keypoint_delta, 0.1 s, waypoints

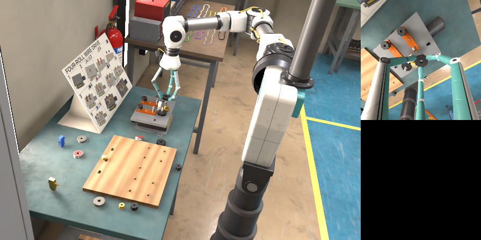R 37 790 1303, 0 100 1, 97 0 23, 31, tips 0 -20 199, 20 12 199, -19 11 199. Camera 918, 7 57 82, 99 -12 0

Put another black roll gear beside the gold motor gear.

R499501501514501501486501494t500511497i484491495m517491494
